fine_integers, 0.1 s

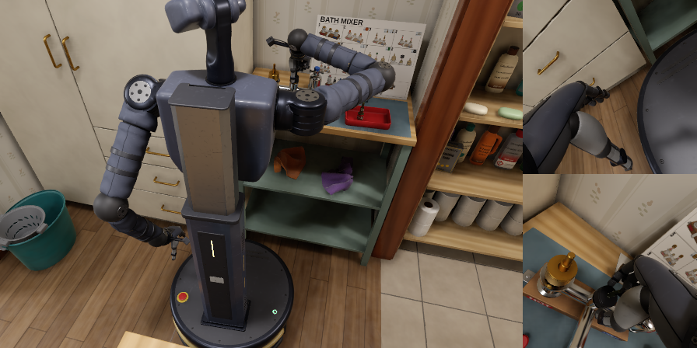R 563 -163 970, 0 1 -100, 99 -10 0, 26, tips 16 18 124, 15 75 125, 6 43 72, -10 40 64, -21 39 58. L 68 242 409, 0 0 -100, -100 0 0, 96, tips 15 12 123, 21 -106 124, 4 -106 125, -13 -107 122, -28 -104 102. Base. Camera -770 -228 1673, 72 10 -68, 16 -99 1
56337,-16290,97006,-23235,-21004,-134,2559,1553,1839,12429,1484,7468,12526,645,4327,7193,-965,4015,6444,-2133,3933,5806,6833,24187,40868,-22209,22217,3,9600,1504,1201,12308,2110,-10568,12423,401,-10621,12530,-1254,-10689,12155,-2814,-10438,10222,0,0,0

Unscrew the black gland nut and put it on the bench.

56422,-16283,96926,-27476,-15141,1,2351,1496,2095,12429,1483,7218,12525,645,4327,7344,-966,4014,6546,-2122,3934,5912,6832,24195,40855,-22211,22215,-2,9600,1502,1196,12309,2111,-10564,12424,401,-10617,12530,-1255,-10692,12153,-2815,-10436,10223,-1,0,2
